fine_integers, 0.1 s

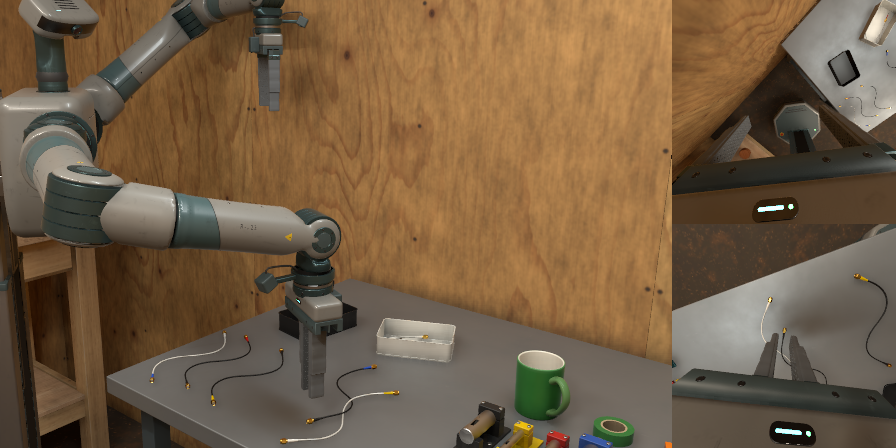R 478 -631 69, 0 0 -100, -16 99 0, 21. L 539 84 463, 0 0 -100, 0 -100 0, 128. Camera 225 -1673 625, 26 93 -25, 96 -26 1
47827,-63052,6859,-2487,31312,-1,2098,53901,8437,46268,31403,20,10,12800

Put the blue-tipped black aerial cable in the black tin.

47710,-63066,5912,-2488,31300,5,2098,53856,8416,46290,31408,22,14,12800
